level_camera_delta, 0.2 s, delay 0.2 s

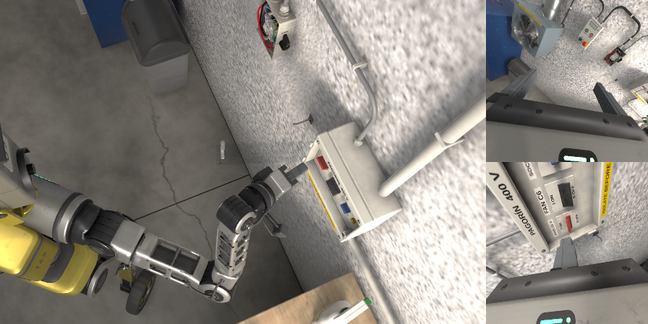R 186 1034 349, 72 36 59, -34 93 -15, 0. L -647 1033 622, 71 30 63, 70 -35 -62, 110. Camera 2374, 5 94 33, 100 -5 0

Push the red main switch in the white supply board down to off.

R506497503500501500500 L500500500
